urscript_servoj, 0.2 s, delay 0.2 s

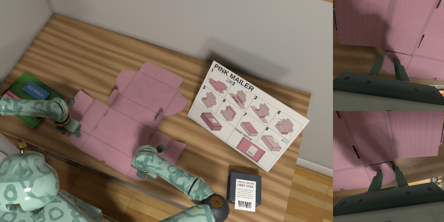R joints 88 46 -97 125 102 -93 113, 388 -151 834, 0 8 -100, -7 -99 -8, 34. L joints 83 55 -90 121 105 -94 90, 416 214 834, -1 -9 -100, -7 -99 9, 34. Torso joints 266. Base. Camera 107 -379 2100, 41 19 -89, 42 -91 0
servoj([1.5289, 0.7974, -1.6863, 2.1855, 1.7766, -1.6212, 1.9738]) # right
rq_move(177) # right
servoj([1.4496, 0.9685, -1.5644, 2.1069, 1.8311, -1.6400, 1.5722]) # left
rq_move(176) # left
set_torso([0.266])
set_base([0.000, 0.000, 0.0000])

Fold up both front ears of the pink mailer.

servoj([1.5395, 0.7702, -1.6793, 2.1830, 1.7887, -1.6177, 1.9926]) # right
rq_move(179) # right
servoj([1.4620, 0.9475, -1.5620, 2.1201, 1.8458, -1.6427, 1.5955]) # left
rq_move(179) # left
set_base([0.000, 0.000, -0.0001])
